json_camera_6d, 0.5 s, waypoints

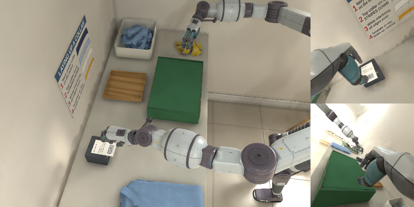R 204 -354 1630, -27 90 35, -43 21 -88, 40, tips 21 28 153, 30 88 155, 6 88 154. L -214 185 1289, -37 49 79, 91 36 20, 35, tips 21 -20 153, 22 -96 155, 9 -54 93. Base. Camera 1290, 0 -60 -80
{"right": {"position": [0.204, -0.354, 1.630], "rotation": [0.861, 0.388, -0.330, -0.432, 0.213, -0.877], "gripper": 0.040, "thumb": [0.021, 0.028, 0.153], "index": [0.030, 0.088, 0.155], "middle": [0.006, 0.088, 0.154]}, "left": {"position": [-0.214, 0.185, 1.289], "rotation": [0.188, -0.796, 0.576, 0.911, 0.361, 0.202], "gripper": 0.035, "thumb": [0.021, -0.020, 0.153], "index": [0.022, -0.096, 0.155], "middle": [0.009, -0.054, 0.093]}, "base": [0.000, 0.000, 0.000]}

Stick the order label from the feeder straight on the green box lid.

{"right": {"position": [0.204, -0.355, 1.629], "rotation": [0.861, 0.388, -0.329, -0.431, 0.212, -0.877], "gripper": 0.040, "thumb": [0.022, 0.027, 0.153], "index": [0.030, 0.089, 0.155], "middle": [0.006, 0.088, 0.155]}, "left": {"position": [-0.217, 0.186, 1.292], "rotation": [0.185, -0.794, 0.579, 0.909, 0.363, 0.206], "gripper": 0.035, "thumb": [0.021, -0.020, 0.153], "index": [0.022, -0.096, 0.155], "middle": [0.009, -0.054, 0.093]}, "base": [0.000, 0.000, 0.000]}
